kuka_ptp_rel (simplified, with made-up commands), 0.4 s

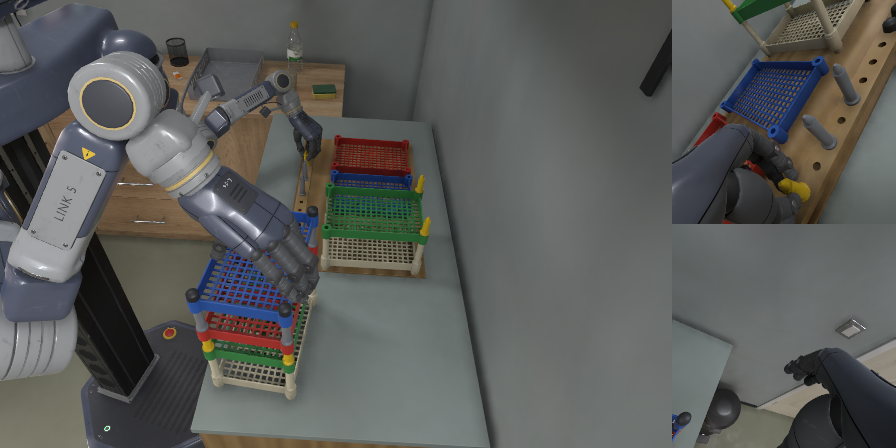R joints 29 102 -37 71 56 -113 27, 561 -208 524, 0 0 -100, 100 0 0, 96, tips 15 -12 123, 21 106 124, 4 106 125, -13 107 122, -28 104 102. L joints 91 40 -32 64 56 -90 -75, 318 601 59, 0 0 -100, -96 27 0, 9, tips 15 -33 125, 24 -58 125, 6 -56 126, -10 -40 65, -22 -39 59. Torso joints 644. Base. Camera 733 -520 945, -19 68 -71, 95 30 4

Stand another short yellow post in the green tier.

R: PTP_REL {A1 0.04, A2 -0.09, A3 -0.01, A4 0.10, A5 -0.01, A6 0.01, A7 0.02}
L: PTP_REL {A1 0.40, A2 2.74, A3 -0.26, A4 7.81, A5 1.93, A6 -6.00, A7 8.02}
L: GRIP(0.0)
L: SET_thumb({thumb_x -0.2, thumb_y 1.2, thumb_z 0.1})
L: SET_index({index_x -0.3, index_y 1.1, index_z -0.2})
L: SET_ring({ring_x 0.1, ring_y 0.1, ring_z -3.8})
L: SET_little({little_x 0.8, little_y -1.0, little_z -2.7})
